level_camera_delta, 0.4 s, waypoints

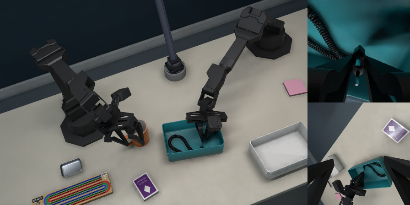R -172 901 524, 48 86 -19, -80 51 30, 66. L 49 1162 677, -16 90 -40, 97 22 10, 13. Camera 1214, -10 80 59, 99 12 0

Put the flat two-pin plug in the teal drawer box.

R500500500500500500500 L500501499500500500519
